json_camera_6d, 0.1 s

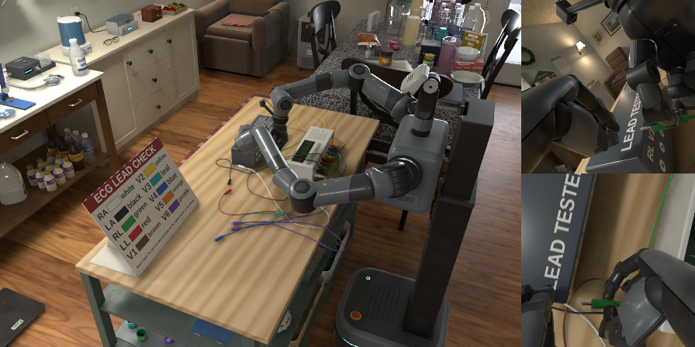R 30 -96 1943, -51 86 3, 51 28 82, 0, tips 16 35 107, 25 54 109, 6 45 63, -14 43 56. L -42 -132 1953, 0 41 91, 2 91 -41, 0, tips 17 -41 123, 24 -52 125, 6 -50 124, -13 -52 121. Base. Camera 1129, 0 -82 -57
{"right": {"position": [0.030, -0.096, 1.943], "rotation": [-0.693, -0.431, 0.577, 0.508, 0.275, 0.816], "gripper": 0.000, "thumb": [0.016, 0.035, 0.107], "index": [0.025, 0.054, 0.109], "middle": [0.006, 0.045, 0.063], "ring": [-0.014, 0.043, 0.056]}, "left": {"position": [-0.042, -0.132, 1.953], "rotation": [1.000, -0.020, 0.014, 0.024, 0.913, -0.407], "gripper": 0.000, "thumb": [0.017, -0.041, 0.123], "index": [0.024, -0.052, 0.125], "middle": [0.006, -0.050, 0.124], "ring": [-0.013, -0.052, 0.121]}, "base": [0.000, 0.000, 0.000]}

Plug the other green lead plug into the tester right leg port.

{"right": {"position": [0.030, -0.093, 1.945], "rotation": [-0.698, -0.429, 0.573, 0.502, 0.279, 0.819], "gripper": 0.000, "thumb": [0.021, 0.049, 0.100], "index": [0.024, 0.041, 0.100], "middle": [0.006, 0.045, 0.064], "ring": [-0.013, 0.043, 0.056]}, "left": {"position": [-0.041, -0.131, 1.954], "rotation": [1.000, -0.015, 0.007, 0.017, 0.913, -0.407], "gripper": 0.000, "thumb": [0.017, -0.043, 0.122], "index": [0.024, -0.050, 0.124], "middle": [0.006, -0.050, 0.124], "ring": [-0.013, -0.052, 0.121]}, "base": [0.000, 0.000, 0.000]}
